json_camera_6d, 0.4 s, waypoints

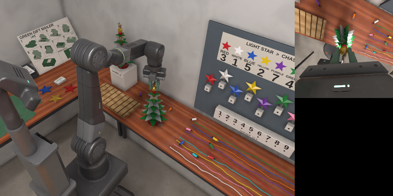R 36 -56 1300, 0 74 68, 97 17 -19, 26. Base. Camera 1112, 0 -73 -68
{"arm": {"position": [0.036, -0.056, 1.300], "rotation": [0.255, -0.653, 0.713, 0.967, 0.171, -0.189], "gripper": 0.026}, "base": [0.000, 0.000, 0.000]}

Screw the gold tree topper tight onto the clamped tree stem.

{"arm": {"position": [0.036, -0.057, 1.301], "rotation": [0.254, -0.654, 0.712, 0.967, 0.171, -0.188], "gripper": 0.056}, "base": [0.000, 0.000, 0.000]}
